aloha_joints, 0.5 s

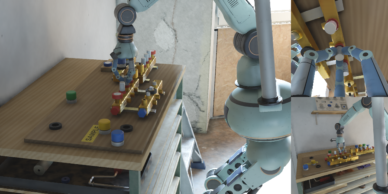R joints -24 19 99 -5 53 72, 436 199 109, 0 0 -100, 71 -70 0, 13, tips 0 -14 146, 13 6 146, -12 7 145. Torso joints 243. Base. Camera 3 1830 700, 20 -91 -37, -98 -21 0
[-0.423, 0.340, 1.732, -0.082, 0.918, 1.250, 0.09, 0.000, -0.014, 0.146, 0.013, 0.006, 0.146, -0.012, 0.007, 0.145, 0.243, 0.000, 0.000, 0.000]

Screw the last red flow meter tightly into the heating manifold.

[-0.422, 0.338, 1.732, -0.079, 0.919, 2.297, 0.00, 0.000, 0.002, 0.137, -0.009, -0.006, 0.131, 0.008, -0.007, 0.131, 0.243, 0.000, 0.000, 0.000]
